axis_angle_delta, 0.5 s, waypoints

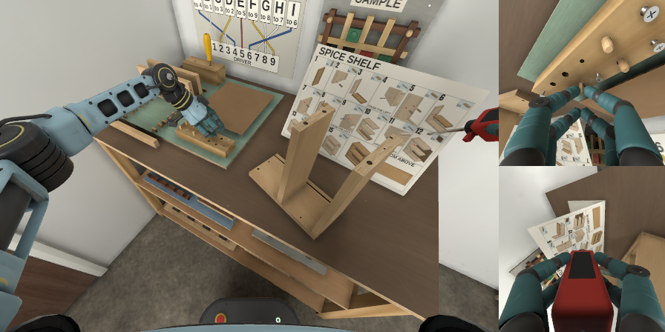R 364 -402 320, 64 0 -76, -59 64 -49, 29, tips 19 -22 130, 19 23 130, -19 26 130, -19 -25 130. L 633 107 70, 14 -52 -84, 96 27 0, 4, tips 19 10 131, 19 -10 131, -19 -8 131, -19 5 131. Base. Head 0 52. Camera 129 -1 517, 61 0 -79, 0 -100 0

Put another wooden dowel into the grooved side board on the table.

right position: 0.0 0.0 0.1; gripper: 1.5; thumb: -0.1 3.5 -1.8; index: 0.2 -5.2 -4.4; middle: 0.2 -5.4 -4.5; ring: 0.2 5.4 -4.3
left position: -2.0 -2.6 4.9; rotation: 0.54 0.33 0.77 5.4; gripper: 0.0; thumb: 0.0 -0.4 -0.1; index: 0.0 0.6 -0.2; middle: 0.0 0.5 -0.2; ring: 0.0 -0.5 -0.2
base: 0.0 0.0 0.0
head: -0.2 0.0
